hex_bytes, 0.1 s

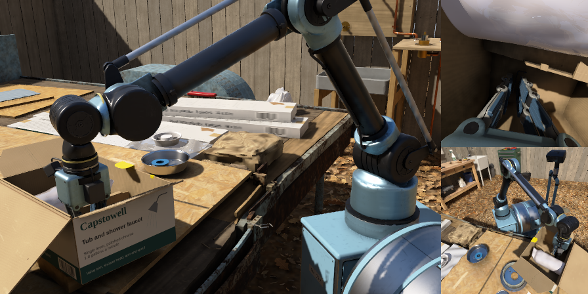R -263 470 780, 0 100 0, 70 0 71, 16. Camera 594, -1 33 94, 100 2 0

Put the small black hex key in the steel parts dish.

80780482E8037FC812DD9
